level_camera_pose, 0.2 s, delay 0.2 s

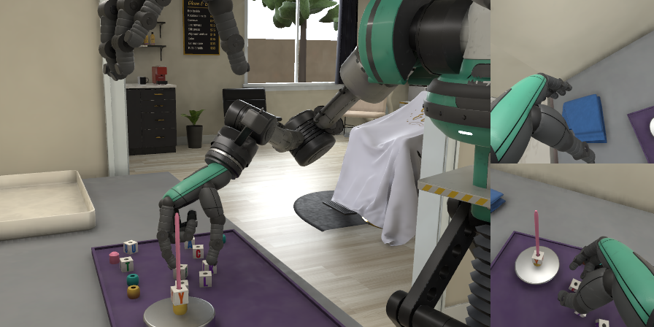R -73 267 645, 9 92 -38, -97 0 -22, 23, tips 15 20 125, 15 74 126, 6 43 73, -10 41 63, -22 40 56. L -55 1 439, 0 100 0, 85 0 53, 96, tips 15 12 123, 21 -106 124, 4 -106 125, -13 -107 122, -28 -104 102. Camera 337, 0 20 98, 100 0 0
R482567411509592462403500478023t500500500i500500500m500500500r500500500l500500500 L486500360500600500585500553096t500500500i500500500m500500500r500500500l500500500

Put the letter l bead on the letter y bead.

R486572424505592462401500489023r500500502l500500503
